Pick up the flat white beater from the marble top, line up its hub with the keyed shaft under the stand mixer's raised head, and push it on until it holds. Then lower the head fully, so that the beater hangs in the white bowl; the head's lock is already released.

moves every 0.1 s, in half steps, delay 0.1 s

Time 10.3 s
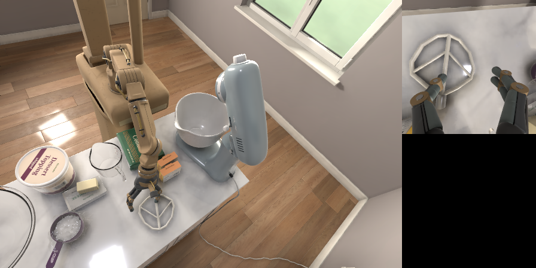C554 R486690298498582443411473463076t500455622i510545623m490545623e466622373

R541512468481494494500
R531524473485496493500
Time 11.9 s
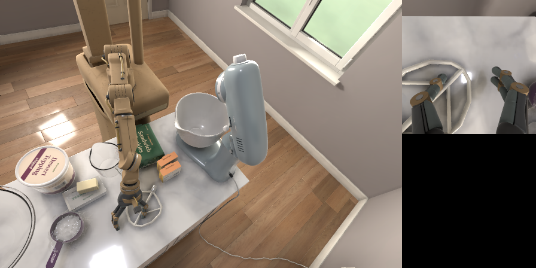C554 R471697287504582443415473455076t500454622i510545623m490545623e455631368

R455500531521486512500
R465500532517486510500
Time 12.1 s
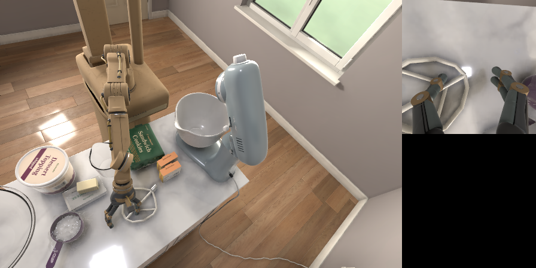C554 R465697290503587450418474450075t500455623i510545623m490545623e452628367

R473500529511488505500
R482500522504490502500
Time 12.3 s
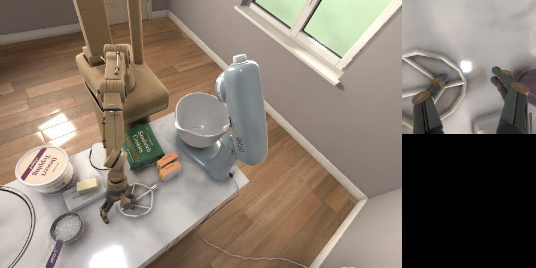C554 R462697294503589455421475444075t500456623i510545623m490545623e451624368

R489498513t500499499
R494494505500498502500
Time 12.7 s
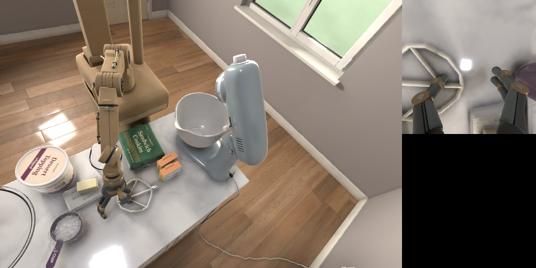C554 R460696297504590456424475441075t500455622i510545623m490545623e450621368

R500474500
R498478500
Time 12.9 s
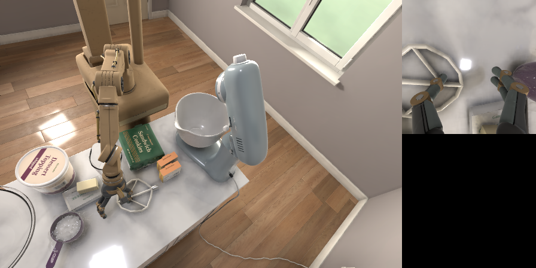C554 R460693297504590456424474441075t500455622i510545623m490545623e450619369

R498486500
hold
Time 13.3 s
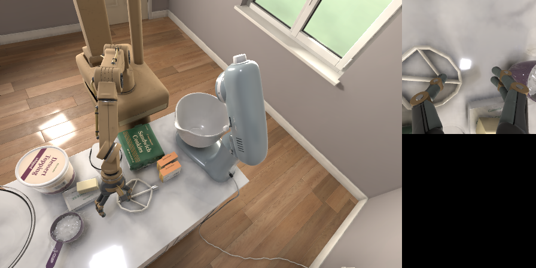C554 R460691297504590456424474441075t500455622i510545623m490545623e450618369

hold
R504500504502492500500t500503499i500497499m500497499
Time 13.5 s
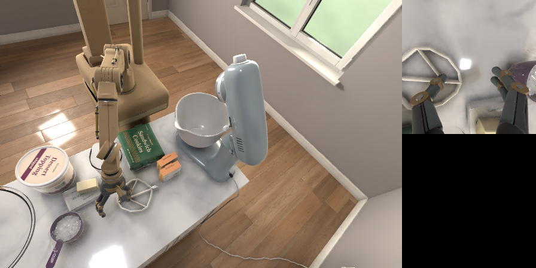C554 R460691297504590456424474441075t500455622i510545623m490545623e450618369

R513498509502482500500t500507494i500491492m500491492
R521498514500468498500t500511489i500487487m500487487
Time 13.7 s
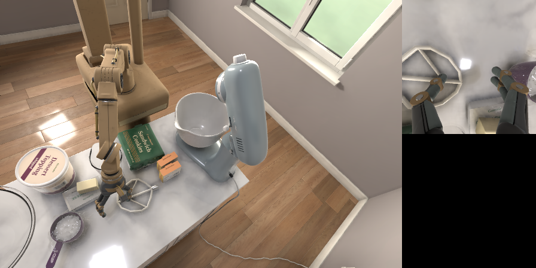C554 R461691297506590457426475437072t500456622i510543623m490543623e450617370

R528496519500458498500t500511488i500489488m500489488
R528496521502454500500t500510491i500490492m500490492
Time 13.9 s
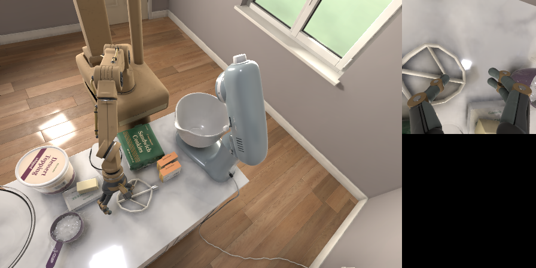C554 R464690299512590458436475428055t500464615i510533614m490533614e449615370

R530498521502454500500t500507495i500497497m500497497
R532500521504454498500i500497499m500497499
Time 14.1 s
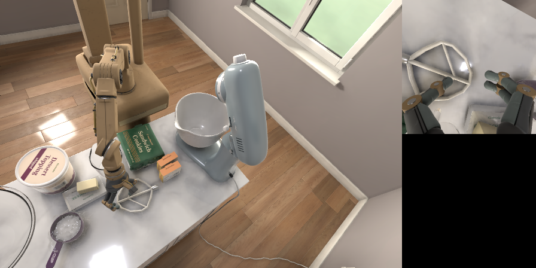C554 R467690302519590461450475417044t500470609i510528610m490528610e449615371

R532500521504452498500t500503500i500497500m500497500
R532500523502452498500t500501502i500494499m500494499
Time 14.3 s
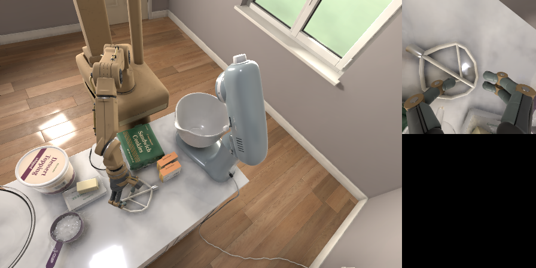C554 R471690304526591467465477409041t500472608i510527609m490527609e449615370

R534502523502452498500t500502501i500497500m500497500
R536504523502452498500t500502500
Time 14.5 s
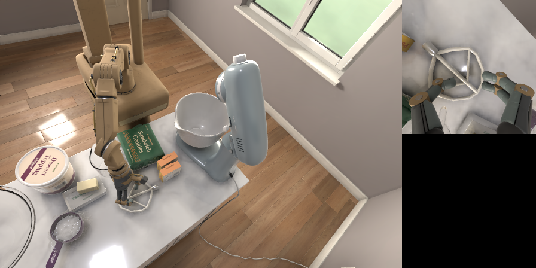C554 R475690307532591472482477404037t500473609i510524609m490524609e450616370

R536506523502452500500
R537510525502452500500
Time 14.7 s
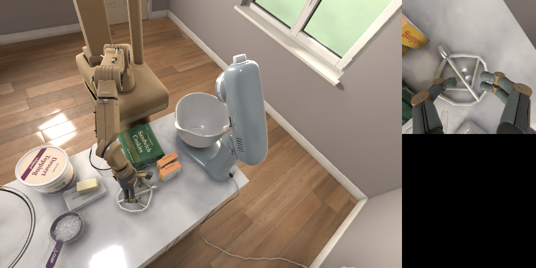C554 R479691310537591479500478403035t500474609i510524609m490524609e451619369

R537514525502454498500
R534522523502458498500
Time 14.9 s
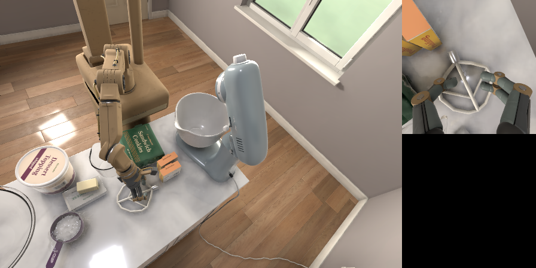C554 R484692313539591487518478404035t500475609i510524609m490524609e452622369

R530530521502462498500
R524536516502472498500
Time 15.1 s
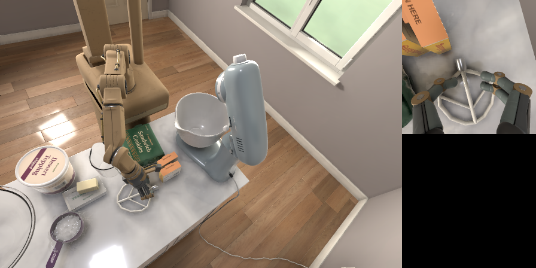C554 R488695315541591494533479408034t500475609i510524609m490524609e454627368

R513536509502482500500
R506528503500492500500
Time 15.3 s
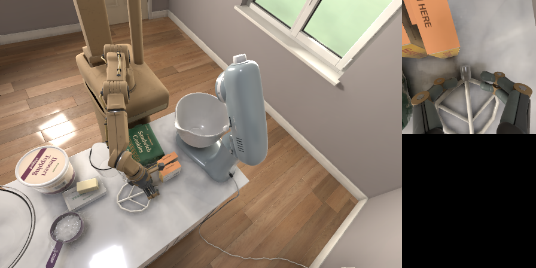C554 R490699317542591498541479411034t500475609i510524609m490524609e454633367

R502518500
hold
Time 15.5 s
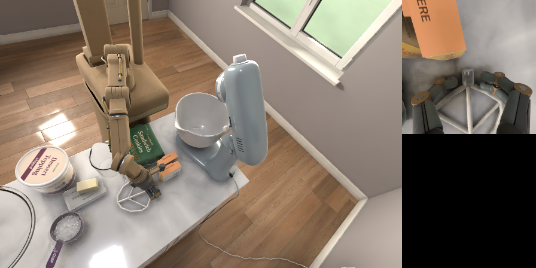C554 R491701317542591499543479412034t500475609i510524609m490524609e455634367

hold
hold
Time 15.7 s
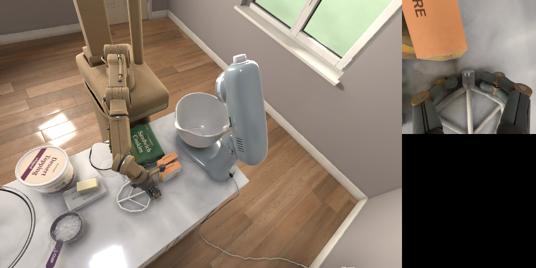C554 R491702317542591499543479412034t500475609i510524609m490524609e455635367

R500502500500498500500t500504500i500495500m500495500
R498504500
R498504498i500495500m500495500
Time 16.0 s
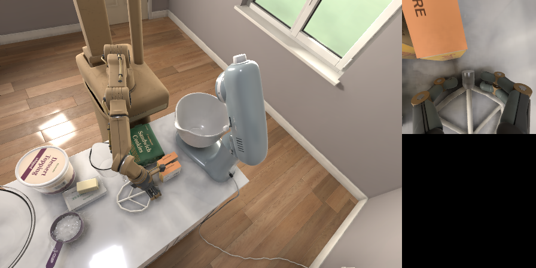C554 R491702318542591499544479413031t500477608i510522609m490522609e455635367

Rt500503500i500495500m500500499
R500504498i500495500m500501500
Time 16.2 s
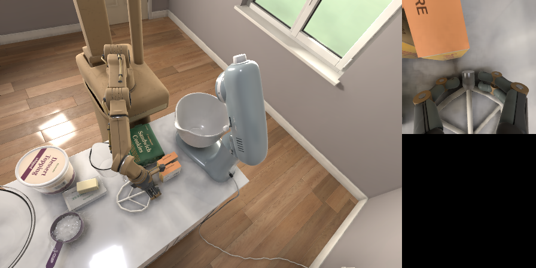C554 R490702318542591500544479413026t500479608i510519609m490520609e455636367

Rt500502500i500495500
Rt500503500i500495500
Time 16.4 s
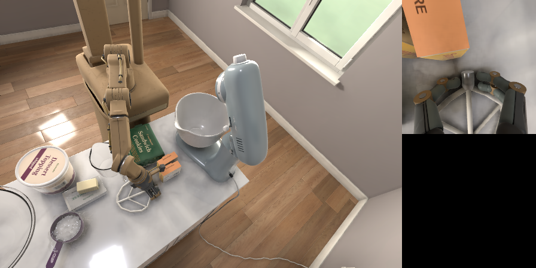C554 R490702318542591500544479413024t500480608i510516609m490521609e455636367

Rt500503501i500495500
Rt500503501i500495500
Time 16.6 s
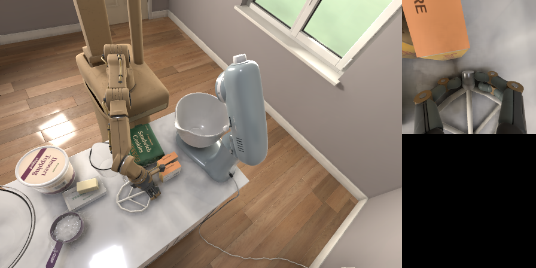C554 R490703318542591500544479413021t500482608i510514609m490521609e455636367

Rt500499501i500499500
Rt500506496i500493496m500493497
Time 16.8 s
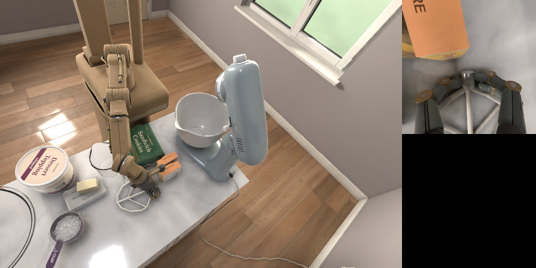C554 R490702317542591499544479413020t500483608i510513610m490521609e455636367

Rt500514490i500487491m500486493
Rt500520486i500482488m500481490
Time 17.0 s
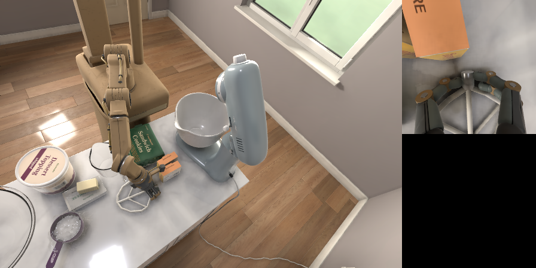C554 R491703317542591499544479413018t500484607i510512609m490519608e455636367

Rm500485492
Rt500517489i500483490m500488495
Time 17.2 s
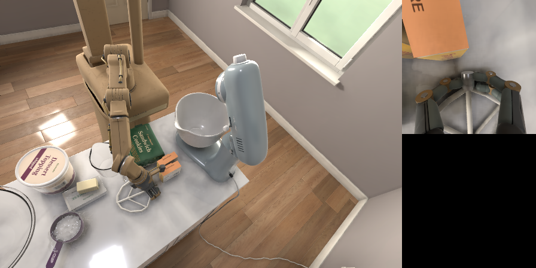C554 R491703317542591499544479413015t500484607i510512609m490516607e455636367

Rt500515491i500484492m500491497
Rt500516490i500483491m500490496
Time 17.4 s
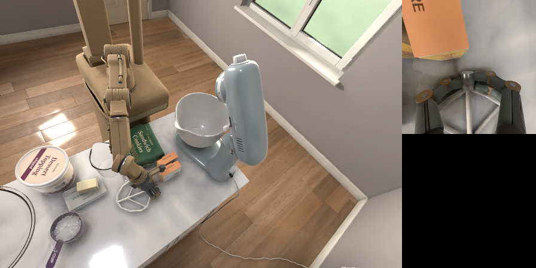C554 R491703317542591499544479413015t500485607i510512609m490516608e455636367

Ri500483490m500489495
hold
hold
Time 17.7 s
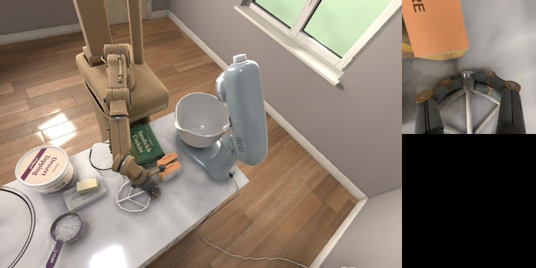C554 R491703317542591499544479413015t500485607i510512609m490516608e455636367

R500492498
R500482500
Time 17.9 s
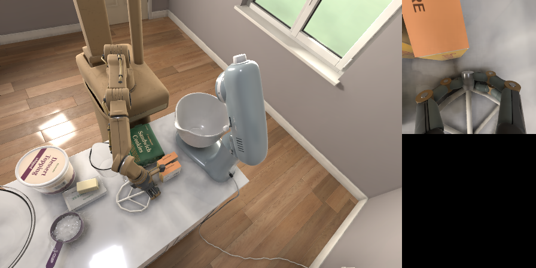C554 R491702317542591499544479413015t500485607i510512609m490516608e455635367

R498468500
R498458500t500514491i500484490m500492496
